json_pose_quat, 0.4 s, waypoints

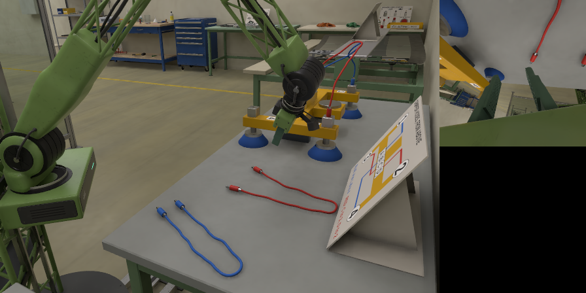R 789 -84 128, -5 51 -86, -67 -66 -35, 50. Base. Camera 412 -1002 533, 18 90 -40, 98 -21 -4
{"arm": {"position": [0.789, -0.084, 0.128], "rotation": [0.238, -0.903, 0.338, 0.114], "gripper": 0.050}, "base": [0.000, 0.000, 0.000]}

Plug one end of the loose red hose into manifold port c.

{"arm": {"position": [0.751, -0.093, 0.089], "rotation": [0.228, -0.796, 0.488, 0.276]}}
